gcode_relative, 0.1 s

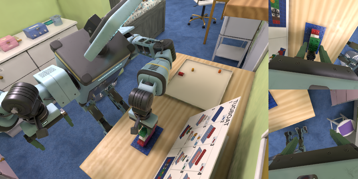R 301 -378 224, 0 0 -100, 0 -100 0, 110. L 498 -111 103, 0 0 -100, -99 -11 0, 41. Base. Camera 743 -357 718, -52 47 -71, 75 66 -11

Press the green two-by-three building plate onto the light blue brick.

T2 G91 G1 X0.0 Y0.0 Z7.4 A0.0 B0.0 C0.0 S43.3
